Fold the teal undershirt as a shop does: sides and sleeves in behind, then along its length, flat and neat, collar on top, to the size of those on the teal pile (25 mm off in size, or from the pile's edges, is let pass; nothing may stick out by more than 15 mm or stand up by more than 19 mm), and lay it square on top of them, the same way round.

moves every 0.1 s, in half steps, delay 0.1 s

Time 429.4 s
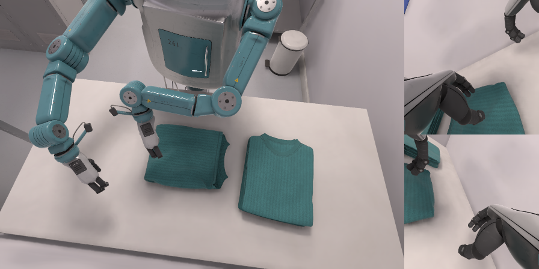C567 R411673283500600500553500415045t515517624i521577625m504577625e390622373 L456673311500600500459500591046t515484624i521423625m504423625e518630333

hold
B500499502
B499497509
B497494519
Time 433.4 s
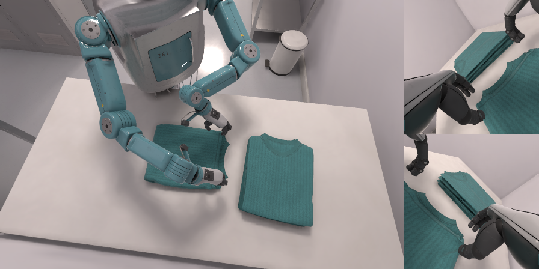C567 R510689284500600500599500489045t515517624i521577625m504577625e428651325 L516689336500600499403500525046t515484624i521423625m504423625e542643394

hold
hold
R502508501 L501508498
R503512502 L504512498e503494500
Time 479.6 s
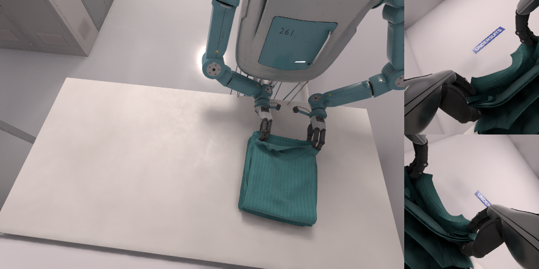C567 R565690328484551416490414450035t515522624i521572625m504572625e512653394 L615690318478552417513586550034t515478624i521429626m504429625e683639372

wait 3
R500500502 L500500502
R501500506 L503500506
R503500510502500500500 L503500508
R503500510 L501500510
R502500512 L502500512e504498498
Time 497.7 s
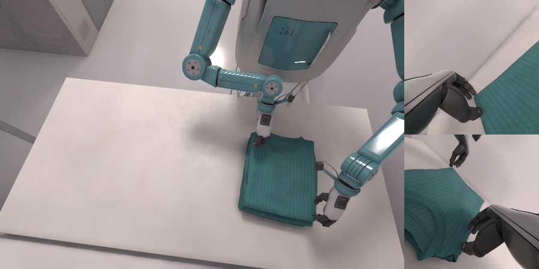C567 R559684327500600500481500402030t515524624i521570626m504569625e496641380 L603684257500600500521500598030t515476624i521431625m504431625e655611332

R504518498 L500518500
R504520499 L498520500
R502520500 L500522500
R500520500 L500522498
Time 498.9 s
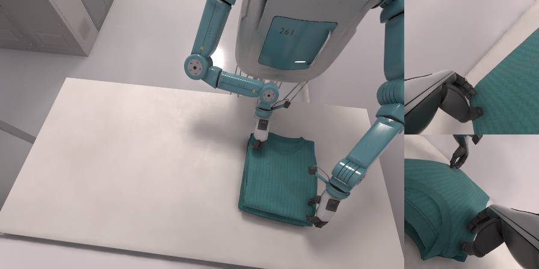C567 R560693326500600499481499402030t515524624i521570626m504569625e497643383 L603694256500600500521501598030t515476624i521432625m504431625e648616334

Lm500499501
Ri499499499
Rt501501500
Li500498501
hold
Ri500498500 Li500497501
Rt500502500i500501501
Rt501506499i500498500m500499500
R498504500t501507499m500498500 L502500500t500499501i501497500m500498501
R498500500t501505499 L502496500e503490494
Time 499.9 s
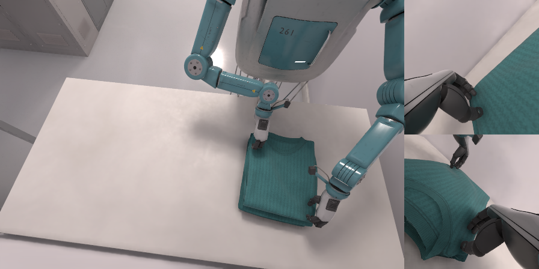C567 R560693327500600499481499402026t515527624i521570625m504569625e497643383 L603694256499600500521501598030t515476624i521431626m504431625e648616333

R498496500t500502500 L502492498
R498490500i500499500 L500486498
R498484500t500499500 L500482500m500500499
R500480500 L500478500t500500499i499500500m500501499
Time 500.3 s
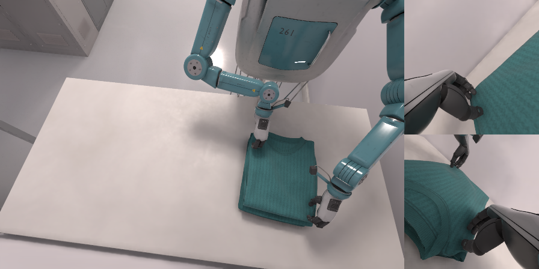C567 R559691327500600500481500402024t516529624i521569625m504567625e497643382 L603691256500600500521500598031t515475625i522429626m504430626e650614332

R500480500 L500478500i499501499
R500480500t500499500 L500478502
R498478500t500496501i500501501m500502501e496492488 L500478502i500501500
R498480498 L501480504
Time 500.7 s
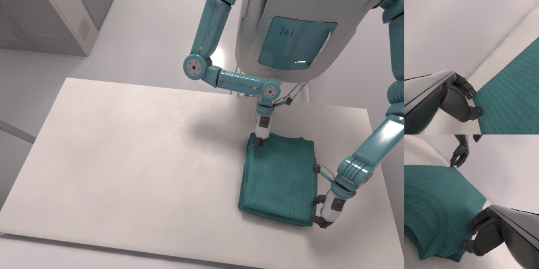C567 R559687327500600500481500402026t515527624i521569625m504568625e496642381 L603686256500600500521500598030t515475624i521430625m504430625e653612332

R498482498m500502500 L501482504
R498484500 L500482502
R500486500 L500486502
R500490500i500500499 L500490502
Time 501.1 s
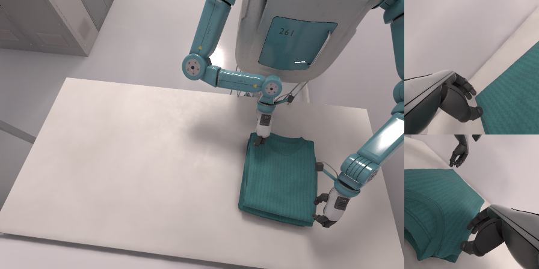C567 R559683327500600500481500402029t515525625i521570626m504569625e496641380 L603682257500600500521501598030t515475624i521430625m504430625e655610332

L500496502
hold
hold
R492498497t500497500i500503500m500503500 L508498503t500503500i500497500m500497500
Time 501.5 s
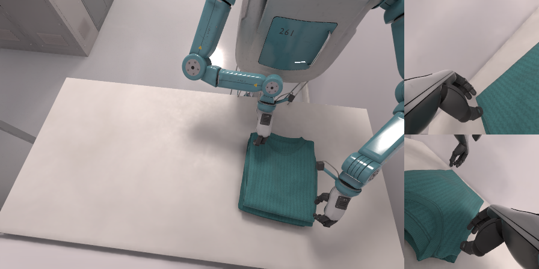C567 R559683327500600500481500402030t515525625i521569625m504569625e496641380 L603682257500600500521500598030t515475624i521430625m504430625e656610332

R485496494t500491500i500508500m500508500 L517496504t500509500i500492500m500492500
R479496491t500490500i500509500m500509500 L525494507t500510500i500491500m500491500
R474496489 L529494508
R470494488 L536494512
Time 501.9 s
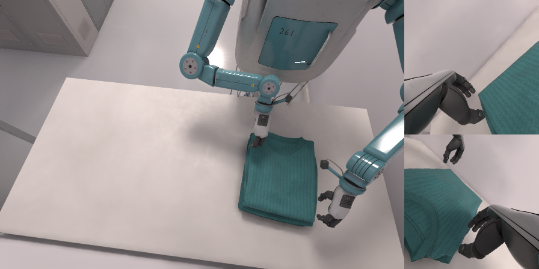C567 R555682325500600500481500402047t515516625i521578625m504578625e493640380 L608681259500600499521501598048t515484624i521422626m504422625e661609332

R468494484500502500500 L538494515
R465496480 L539496519
R465498476 L537498521502500500500
R466498474 L536498526e540488513
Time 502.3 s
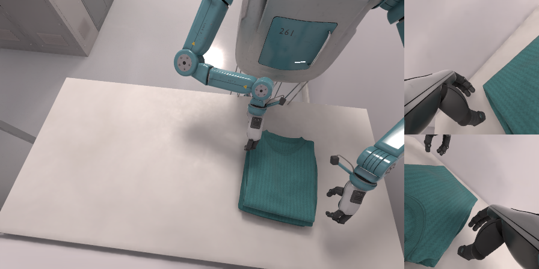C567 R547681321500600500480500402049t515514625i521579625m504579625e488637381 L616680262500600500521500598050t515486624i521421625m504421625e670608335

R468500470 L532500530
R472502467 L530502532
R474504467e489484491 L527506537
R473504465 L525508537
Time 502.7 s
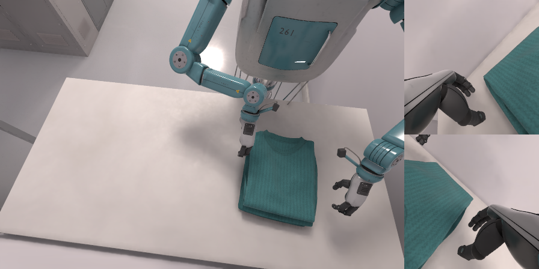C567 R542681315500600500480500402049t515514625i521579625m504579625e485635381 L622680268500600500521500598050t515486624i521421625m504421625e677607338

R473506463 L525510537
R478508467 L523512535
R482508468 L519512534
R484508470 L514512532
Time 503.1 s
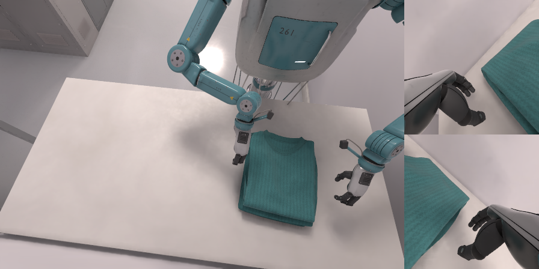C567 R536683307500600500480500402049t515514625i521579625m504579625e484632379 L627682277500600500521500598050t515486624i521421625m504421625e686607344

R486508474 L512512529
R491508477 L511510523
R493506481 L509508519
L506504511
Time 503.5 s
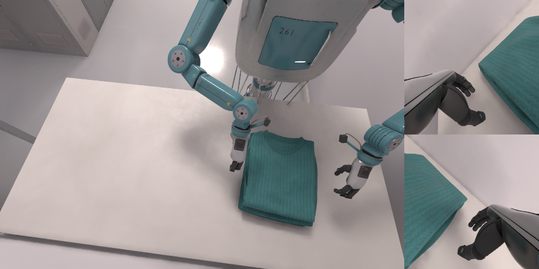C567 R534684302500600500480500402049t515514625i521579625m504579625e485632377 L629684282500600500521500598050t515486624i521421625m504421625e689608347

hold
R500500500
hold
R500502500500502500500 L498502500t500502500i500498500m500498500
R502506500 L498506500500498500500t500508500i500492500m500492500
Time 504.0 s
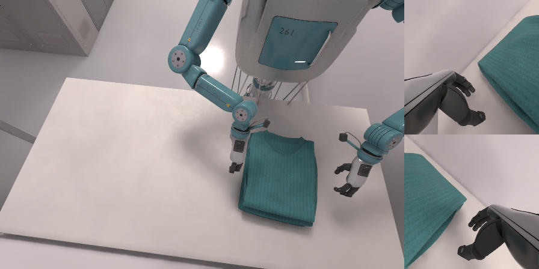C567 R533684302500600500479500402049t515514625i521579625m504579625e485632377 L630684282500600500521500598051t515486624i521421625m504421625e689608347

R502510500 L498510498t500512500i500488500m500488500
R504516499 L498514496500498500500i500490500m500490500
R506520497 L496518497
R508522497 L492520497500498500500
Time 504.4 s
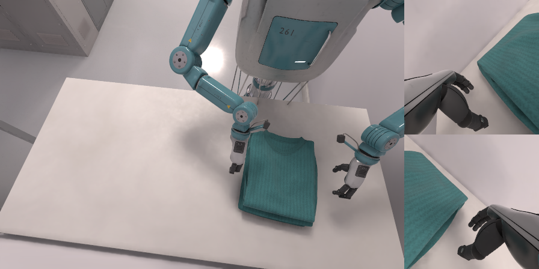C567 R534687301500600500479500402049t515514625i521579625m504579625e487633377 L629687282500600500520500598074t515497624i521409626m504409625e688610347

R512522498500502500500 L488520498500496500500
R514522498 L486522498
R516520496500502500500 L484522500500498500500
R515518494 L484520500498498500500e483510490
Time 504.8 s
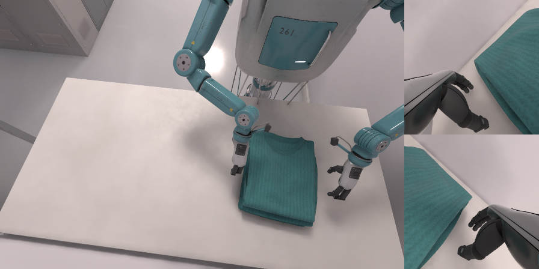C567 R536692301500600500478500402049t515514625i521579625m504579625e489635377 L627691282500600500518500598074t515498624i521408626m504409625e685613346

R517518494 L484518498498498500500
R518516496e515502492 L482514498500498500500
R518510498 L482512502
R514508496 L484508502
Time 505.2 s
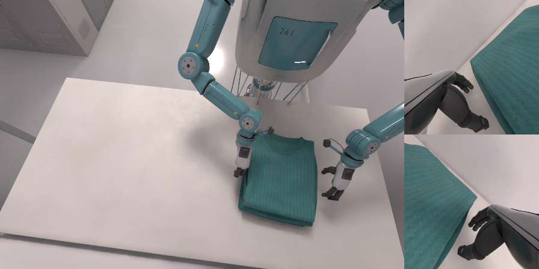C567 R540695300500600500478500403049t515514625i521579625m504579625e493636375 L623695282500600500516500599074t515498624i521408626m504409625e681615344

R512506496 L488508502
R510504499 L488504502
R508500499 L490500501
R508500499 L492498501
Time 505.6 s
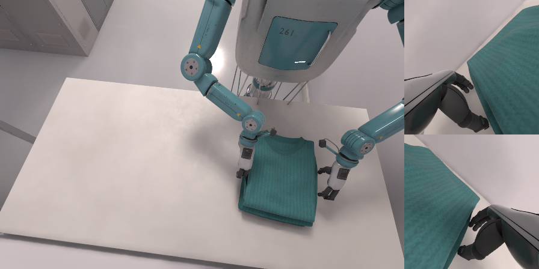C567 R543696299500600500478500403049t515514625i521579625m504579625e496637374 L620696282500600500516500599074t515498624i521408626m504409625e679616343

R508498497 L492498501
R508498497 L492498501
R508498499 L492498501
R506498499 L492498503
